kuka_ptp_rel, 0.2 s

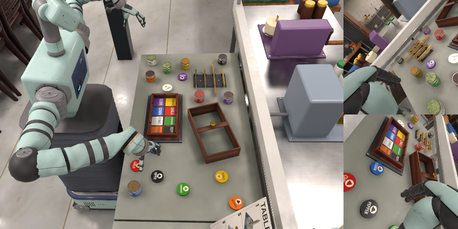R joints 90 104 -88 119 124 -60 -18, 423 -352 972, 0 -26 -97, 48 85 -23, 81, tips 13 -10 103, 18 89 104, 3 90 105. L joints -46 77 81 141 121 -93 60, 290 390 1077, 0 0 -100, -100 0 0, 81, tips 13 10 103, 18 -89 104, 3 -90 105. Torso joints 223. Base. Camera 574 -879 1873, -6 64 -77, 100 4 -5

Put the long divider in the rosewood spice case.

R: PTP_REL {A1 -3.54, A2 8.20, A3 -2.45, A4 2.49, A5 4.90, A6 7.33, A7 -7.16}
L: PTP_REL {A1 0.01, A2 0.10, A3 -0.11, A4 -0.07, A5 -0.09, A6 0.06, A7 0.00}
